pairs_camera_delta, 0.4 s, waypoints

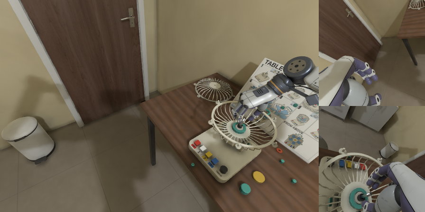R 328 47 602, 0 72 70, -100 4 -3, 32, tips 15 23 124, 24 70 125, 6 70 125, -10 40 66, -22 40 59. L -403 -1 308, 1 72 69, -18 68 -71, 26, tips 15 -26 124, 24 -67 126, 6 -67 125, -10 -40 66, -22 -39 59. Base. Head 10 44. Camera 638, 0 -72 -69

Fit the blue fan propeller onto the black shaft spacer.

R: position x=+43 y=-20 z=-45 rotation rx=+0.1 ry=+7.6 rz=+7.9 grip=+36 thumb thumb_x=+0 thumb_y=-18 thumb_z=+0 index index_x=+0 index_y=+18 index_z=+0 middle middle_x=+0 middle_y=+18 middle_z=+0 ring ring_x=+0 ring_y=+0 ring_z=+0 little little_x=+0 little_y=+0 little_z=+0 | L: position x=+0 y=+0 z=+0 grip=+1 thumb thumb_x=+0 thumb_y=+0 thumb_z=+0 middle middle_x=+0 middle_y=+0 middle_z=+0 ring ring_x=+0 ring_y=+0 ring_z=+0 little little_x=+0 little_y=+0 little_z=+0 | base forward=+0 left=+0 turn_left=+0.0
